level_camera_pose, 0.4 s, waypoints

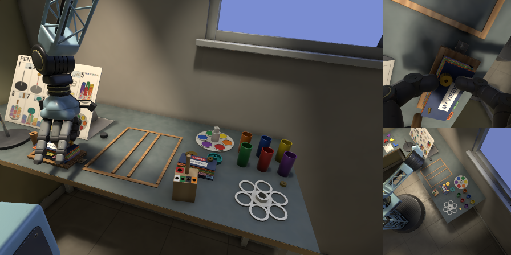R -390 413 571, 0 100 -9, 9 -9 -99, 24, tips 0 -25 158, 30 124 157, 0 22 160, -30 121 161. Camera 1268, 4 48 88, 100 -9 0
R402603393500600491509491401024t500500500i500500500m500500500r500500500

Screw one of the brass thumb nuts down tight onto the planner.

R402603393505600493561492421024t500499500r500504496
